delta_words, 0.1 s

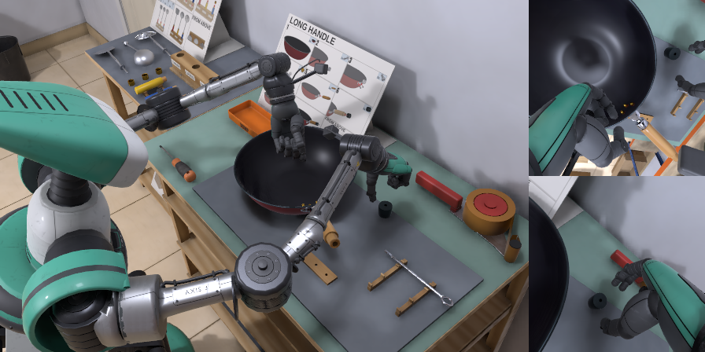R 209 850 844, 1 100 -2, 78 0 63, 53, tips 15 12 125, 24 81 125, 6 81 125, -10 40 65, -21 39 59. L 26 766 874, 16 37 -91, -5 -92 -39, 5, tips 18 -32 107, 18 -62 108, 6 -44 74, -10 -41 66, -21 -39 60. Base. Camera 952, -5 68 73, 100 8 0

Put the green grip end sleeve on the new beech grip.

R right 14 down 12 away 8 tipaway 1 ccw 2 open 2t500500500i500502500m500502500r500501501l501500501 L right 0 tipaway 0 close 1t500500500i500500500m500500500r500501500l500500500 B500500500
